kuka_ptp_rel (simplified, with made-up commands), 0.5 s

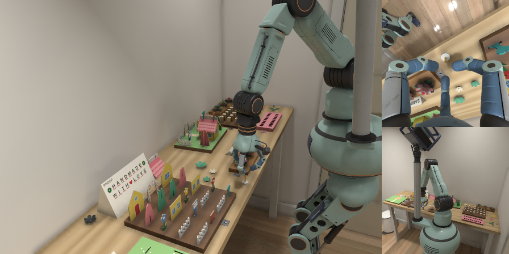R joints -54 36 114 -13 26 35, 250 367 57, 1 0 -100, 87 50 1, 27, tips 0 -22 132, 19 11 132, -19 10 132. Torso joints 291. Base. Camera -3 1241 616, 43 -81 -39, -89 -45 -5

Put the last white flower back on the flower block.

PTP_REL {A1 0.33, A2 3.49, A3 -0.48, A4 -1.47, A5 -2.96, A6 1.29}
GRIP(27.2)
